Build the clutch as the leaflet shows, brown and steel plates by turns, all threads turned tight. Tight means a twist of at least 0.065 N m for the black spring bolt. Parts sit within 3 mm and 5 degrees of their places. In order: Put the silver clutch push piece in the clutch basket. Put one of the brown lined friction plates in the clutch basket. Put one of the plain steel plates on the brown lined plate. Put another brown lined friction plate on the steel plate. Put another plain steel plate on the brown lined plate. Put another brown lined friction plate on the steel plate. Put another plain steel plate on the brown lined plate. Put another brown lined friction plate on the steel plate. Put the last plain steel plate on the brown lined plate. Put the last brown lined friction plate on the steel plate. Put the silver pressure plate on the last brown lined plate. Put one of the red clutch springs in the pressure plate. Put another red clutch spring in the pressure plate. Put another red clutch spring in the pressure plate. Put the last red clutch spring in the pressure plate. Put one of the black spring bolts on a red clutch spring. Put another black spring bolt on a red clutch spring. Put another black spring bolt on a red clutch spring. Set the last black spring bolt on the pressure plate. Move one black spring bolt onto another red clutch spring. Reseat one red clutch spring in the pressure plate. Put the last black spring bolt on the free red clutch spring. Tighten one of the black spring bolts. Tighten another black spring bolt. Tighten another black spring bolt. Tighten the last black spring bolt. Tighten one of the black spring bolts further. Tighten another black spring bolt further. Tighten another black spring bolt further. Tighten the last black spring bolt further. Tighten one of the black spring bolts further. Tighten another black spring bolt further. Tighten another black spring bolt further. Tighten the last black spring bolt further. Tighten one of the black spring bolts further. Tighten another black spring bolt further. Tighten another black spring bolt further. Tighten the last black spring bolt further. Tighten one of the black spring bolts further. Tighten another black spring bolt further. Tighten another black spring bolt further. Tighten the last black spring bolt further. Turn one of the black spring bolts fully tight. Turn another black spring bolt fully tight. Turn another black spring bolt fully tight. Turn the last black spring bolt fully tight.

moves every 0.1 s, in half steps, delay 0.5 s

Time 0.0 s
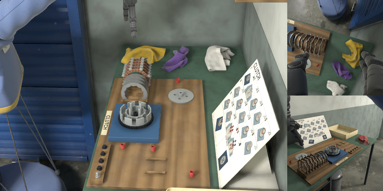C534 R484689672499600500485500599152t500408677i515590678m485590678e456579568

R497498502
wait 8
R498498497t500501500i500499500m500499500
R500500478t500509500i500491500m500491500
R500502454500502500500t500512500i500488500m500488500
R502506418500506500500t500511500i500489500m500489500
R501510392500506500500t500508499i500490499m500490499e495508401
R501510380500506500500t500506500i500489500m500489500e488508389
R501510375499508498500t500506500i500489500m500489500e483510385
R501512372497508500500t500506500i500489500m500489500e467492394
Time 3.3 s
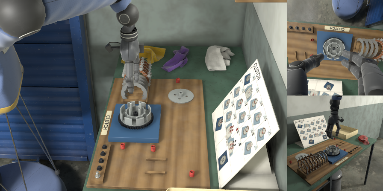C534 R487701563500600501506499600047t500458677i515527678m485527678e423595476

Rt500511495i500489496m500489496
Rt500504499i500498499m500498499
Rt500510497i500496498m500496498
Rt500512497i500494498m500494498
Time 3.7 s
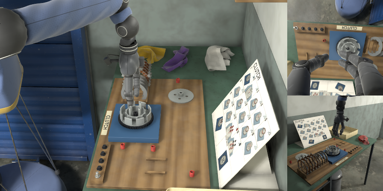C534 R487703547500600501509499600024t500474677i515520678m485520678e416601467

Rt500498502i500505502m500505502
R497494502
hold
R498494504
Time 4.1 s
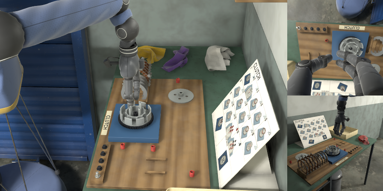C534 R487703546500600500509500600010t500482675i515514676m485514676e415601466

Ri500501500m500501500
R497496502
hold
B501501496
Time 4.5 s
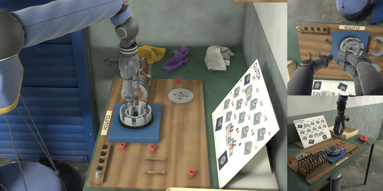C534 R487703546500600500509500600015t500481676i515518678m485518678e415601466

B505503485
B511505469
B516508453
B520510441
B522512432
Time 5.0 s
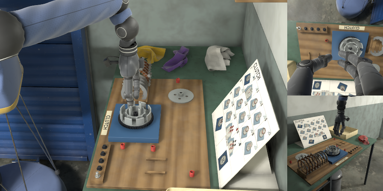C534 R487702546500600500509500600016t500480677i515519678m485519678e415601466

B524512428
B524512428
B523511434
B519509444
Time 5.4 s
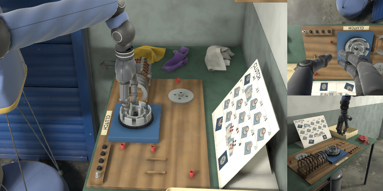C534 R483703532500600500519500598016t500480677i515519678m485519678e400601459

B514507457
B509505472
hold
hold
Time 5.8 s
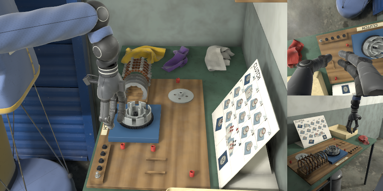C534 R470702507500600500538500592016t500480677i515519678m485519678e374601452

hold
hold
R498518501
R497542502
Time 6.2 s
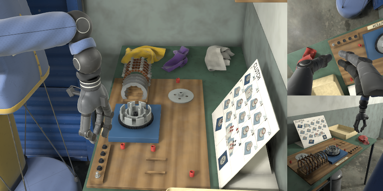C534 R461702495500600500548500588016t500480677i515519678m485519678e363601450

R496572501
R496590501500502500500e512542482
R496592501e514540485
R497580502e512536486
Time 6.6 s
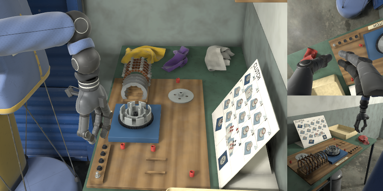C534 R461703495500600500548500588016t500480677i515519678m485519678e363602450

R497568502e510536486
R497558502e509532489
R497542502e506526491
R498526501e503518493
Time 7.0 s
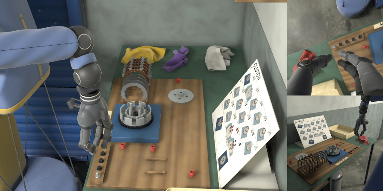C534 R460719494499600500549500587016t500480677i515519678m485519678e367609448

R500512503
R500504503
hold
R498498501
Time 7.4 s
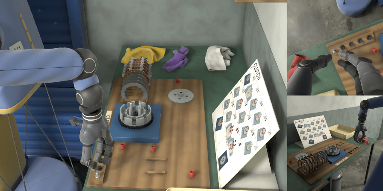C534 R460733494499600500549500587016t500480677i515519678m485519678e370614446

hold
hold
hold
R497506500
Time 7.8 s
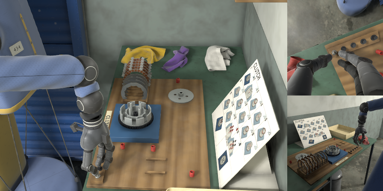C534 R460736494500600500549500587016t500480677i515519678m485519678e370615446

R498514497e496530488
R498518497e497538485
R497514500t500504500i500496500m500496500e499534488
R500506503t500505500i500495500m500495500e500520493
Rt500505500i500495500m500495500
Rt500505500i500495500m500495500
Rt500505500i500495500m500495500
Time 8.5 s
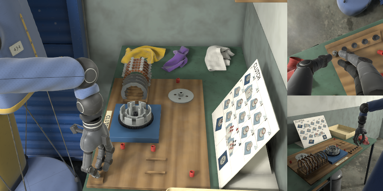C534 R460738494500600500549500587016t500480677i515519678m485519678e370619444

Rt500505500i500495500m500495500
Rt500500499i500499500m500495500
Rt500503499i500497499m500499500
Rt500505497i500495497m500498498
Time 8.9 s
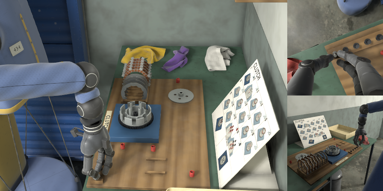C534 R460740493500600500549500587007t500485677i515514678m485514678e370621444

Rt500509497i500493497m500497498
hold
hold
R498494501t500503499i500494498m500501500
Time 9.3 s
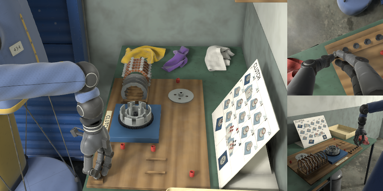C534 R460740493500600500549500587001t500487677i515512679m485509678e370621444

R498480501t500502499
R499464506t500501499i500495498m500502501
R503448515t500502499
R509440530e508470511
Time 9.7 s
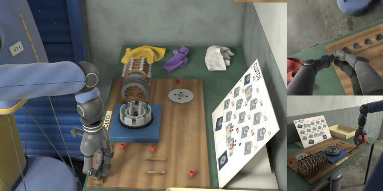C534 R460740493500600500549500587000t500489676i515512678m485506676e370621444

R521426554e527452525
R531418579e547442536
R538420596e560442544
R540428606t500504498e568444548
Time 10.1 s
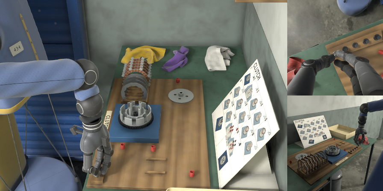C534 R460736494500600500549500587000t500488676i515512678m485508677e369619444

R543448614i500494498m500499499e578450553
R544468618t500505498e586460557
R546486622t500505498i500493497m500498499e593472560
R548498625t500506498i500492497m500498499e595480563
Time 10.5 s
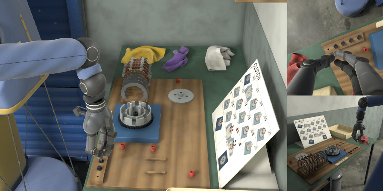C534 R465721506500600500549500587000t500488676i515512678m485508677e378607451

R549504627e596486567
R546506622e591492568
R542506612e583498564
R537506599e572502557
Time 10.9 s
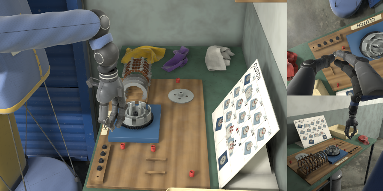C534 R474712529500600499549501587000t500489676i515512678m485507676e396597464

R527512574e554508543
R517516549e537512525
R508522526e523518508
R504526512t500503499i500493498m500501501e516520499
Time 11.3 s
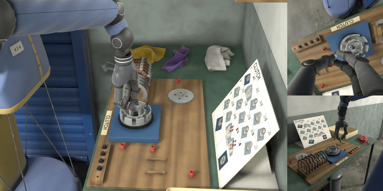C534 R484713554499600499549501587000t500489676i515512678m485506676e417593480

R501526504t500501500i500495498m500503501e511520495
R500520503
R498512501t500502499
R500504503
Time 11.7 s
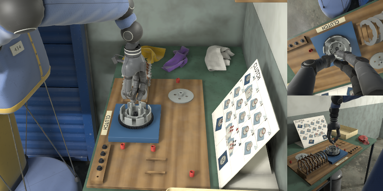C534 R490716567499600499549501587000t500489676i515512678m485506676e426594488

hold
hold
hold
hold
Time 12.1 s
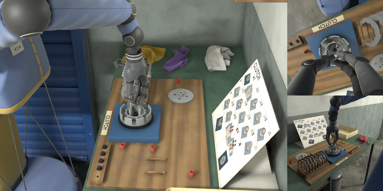C534 R490722568499600500549501587000t500488677i515512678m485508677e428597488

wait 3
R498500501
R498504501
R497508500
R497510500
R497510500
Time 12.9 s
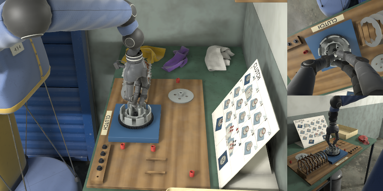C534 R491722568500600500549500587000t500488677i515512678m485509677e428597488

R498508501
R500506503
R498504504
R498504504
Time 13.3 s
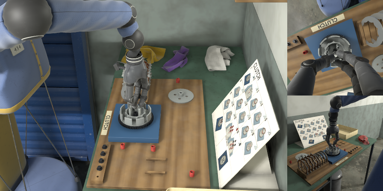C534 R490724568500600500549500587000t500488677i515512678m485509677e429599487

R498506501
R498506501
Rt500504499i500495498
Rt500504498i500494497m500500501
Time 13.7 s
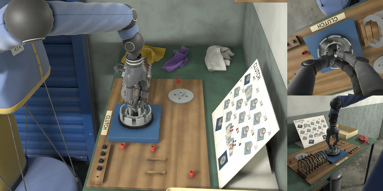C534 R490726568500600500549500587000t500488677i515512678m485509677e429600487

Rt500505498i500493497
Rt500506497m500499500
Rt500504498i500494498
R498498504t500501500i500498500
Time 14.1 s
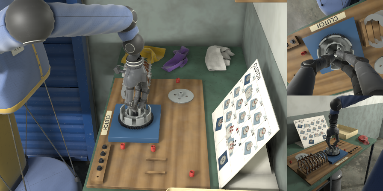C534 R490727567500600500549500587000t500488677i515512678m485507676e430601487

Rt500499500i500501500m500502500
R498496504t500497500i500502499m500503500
R497492502t500496500i500503500m500505501
R498476504i500503500m500505501
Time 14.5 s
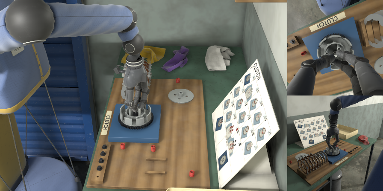C534 R490727567500600500549500587000t500489676i515512678m485506676e430601487

R498460504t500497500i500502500m500505501e487478502
R498446514502494499500i500501500e483472504
R496438529503488498500t500501500i500498500m500502501e485470510
R495440562506474498500t500501500e497472519
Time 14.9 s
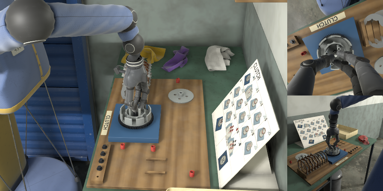C534 R490727567500600500549500587002t500486676i515514678m485507676e430600487

R492442593509460499500m500502501e508474533
R492450618506458498500e526472555
R492458625502464499500e540472575
R494470631496474501500e553470597
